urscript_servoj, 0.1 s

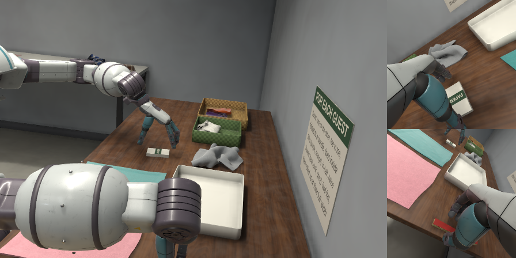R joints 118 35 -73 45 112 -89 -81, 925 -316 850, -1 -2 -100, 0 100 -2, 40, tips 21 28 153, 30 88 155, 6 88 154. L joints 100 74 -63 120 55 -73 57, 710 377 852, 0 0 -100, -99 -16 0, 116, tips 21 10 153, 30 -126 155, 6 -126 155. Torso joints 291. Base. Camera 1032 -949 1402, -13 93 -33, 98 17 9
servoj([2.0522, 0.6110, -1.2701, 0.7841, 1.9570, -1.5466, -1.4065]) # right
rq_move(169) # right
set_thumb([0.021, 0.028, 0.153]) # right
set_index([0.030, 0.088, 0.155]) # right
set_middle([0.006, 0.088, 0.154]) # right
servoj([1.7403, 1.2873, -1.1058, 2.0909, 0.9515, -1.2725, 0.9862]) # left
rq_move(7) # left
set_thumb([0.021, 0.010, 0.153]) # left
set_index([0.030, -0.126, 0.155]) # left
set_middle([0.006, -0.126, 0.155]) # left
set_torso([0.291])
set_base([0.000, 0.000, 0.0000])

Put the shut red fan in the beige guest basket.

servoj([2.0408, 0.6056, -1.2671, 0.7741, 1.9535, -1.5456, -1.4245]) # right
set_thumb([0.022, 0.028, 0.153]) # right
set_middle([0.006, 0.089, 0.154]) # right
servoj([1.7241, 1.2838, -1.1112, 2.0872, 0.9345, -1.2591, 0.9932]) # left
rq_move(8) # left
set_index([0.030, -0.125, 0.155]) # left
set_middle([0.006, -0.126, 0.154]) # left
